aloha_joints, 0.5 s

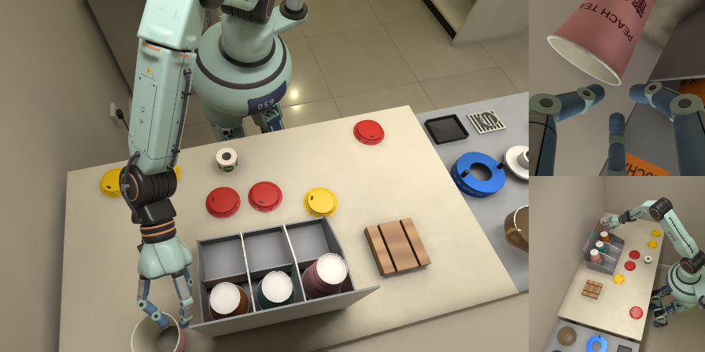R joints 53 42 95 -63 -32 -50, 489 -515 166, 76 -33 -57, 34 94 -8, 30, tips 0 -23 147, 20 11 147, -20 11 147. Torso joints 280. Base. Camera 637 -426 823, -39 28 -88, 58 82 0
[0.930, 0.734, 1.663, -1.093, -0.554, -0.864, 0.21, 0.000, -0.023, 0.147, 0.020, 0.011, 0.147, -0.020, 0.011, 0.147, 0.280, 0.000, 0.000, 0.000]

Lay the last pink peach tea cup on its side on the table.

[0.910, 0.829, 1.570, -1.064, -0.543, -0.882, 0.06, 0.000, -0.011, 0.147, 0.011, 0.007, 0.147, -0.010, 0.006, 0.147, 0.280, 0.000, 0.000, 0.000]
